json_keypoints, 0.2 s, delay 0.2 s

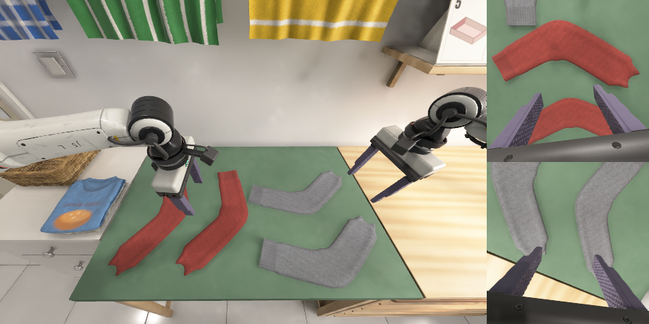R 471 -351 933, 11 11 -99, 93 34 14, 85. L 434 136 934, 15 -3 -99, -98 9 -15, 85. Base. Head 0 45. Camera 151 0 1342, 71 0 -71, 0 -100 0
{"right": {"points": [457.3, -364.4, 1051.9, 422.0, -369.0, 925.9, 519.7, -333.6, 940.9]}, "left": {"points": [415.8, 138.8, 1052.7, 382.0, 140.0, 926.2, 485.4, 131.0, 942.0]}, "base": [0.0, 0.0, 0.000], "head": [-0.001, 0.783]}

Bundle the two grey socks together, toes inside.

{"right": {"points": [482.9, -368.0, 1035.0, 451.3, -357.3, 909.7, 547.7, -347.7, 924.6]}, "left": {"points": [431.5, 99.9, 1035.6, 406.9, 84.7, 909.3, 501.2, 105.2, 926.5]}, "base": [-0.2, 0.0, 0.000], "head": [-0.003, 0.781]}
